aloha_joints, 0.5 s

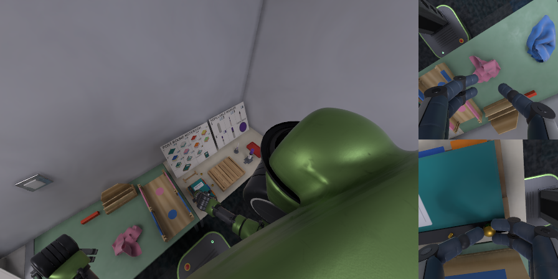R joints -15 -21 88 -26 -32 -142, 350 -177 803, 1 0 -100, -99 10 -1, 10, tips 0 -15 130, 12 12 131, -12 12 131. L joints 13 -11 129 -26 -87 -143, 402 342 1085, 0 0 -100, 57 82 0, 32, tips 0 25 145, 12 -24 147, -12 -24 147. Torso joints 813. Base. Head -39 50. Camera 91 -48 1815, 50 -40 -77, -62 -78 0
[0.219, -0.188, 2.251, -0.450, -1.512, -2.501, 0.25, 0.000, 0.025, 0.145, 0.012, -0.024, 0.147, -0.012, -0.024, 0.147, -0.253, -0.363, 1.544, -0.445, -0.550, -2.481, 0.08, 0.000, -0.015, 0.130, 0.012, 0.012, 0.131, -0.012, 0.012, 0.131, 0.813, 0.000, 0.000, 0.000, -0.675, 0.873]

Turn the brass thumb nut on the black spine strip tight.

[0.220, -0.188, 2.251, -0.450, -1.513, -2.502, 0.25, 0.000, 0.025, 0.145, 0.012, -0.024, 0.147, -0.012, -0.024, 0.147, -0.336, -0.332, 1.520, -0.687, -0.763, -1.982, 0.00, 0.000, 0.000, 0.121, 0.012, 0.001, 0.123, -0.012, 0.000, 0.123, 0.813, 0.000, 0.000, 0.000, -0.674, 0.873]
